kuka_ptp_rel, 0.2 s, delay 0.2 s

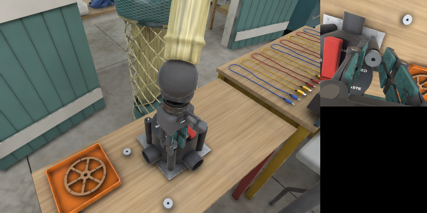R joints 131 23 -38 101 29 -30 -52, 568 -695 162, 1 -1 -100, -25 -97 1, 32. Torso joints 712. Camera 749 -975 645, -45 55 -71, 77 63 0

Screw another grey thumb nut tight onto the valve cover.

PTP_REL {A1 -1.33, A2 0.14, A3 0.17, A4 -2.84, A5 -0.23, A6 -1.83, A7 0.92}
